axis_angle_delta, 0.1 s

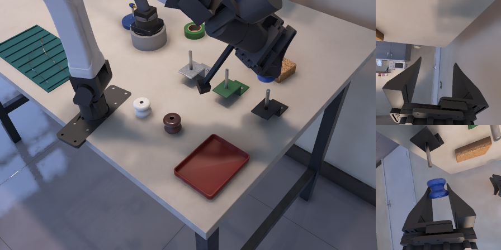R 407 -117 140, 39 68 -62, -86 51 1, 38. L 285 304 112, 81 -6 -58, 14 99 10, 75. Camera 614 -704 636, -40 55 -73, 84 53 -5

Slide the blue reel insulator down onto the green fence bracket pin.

right position: -3.0 0.4 0.7; rotation: 0.32 -0.80 -0.50 1.6; gripper: 2.8
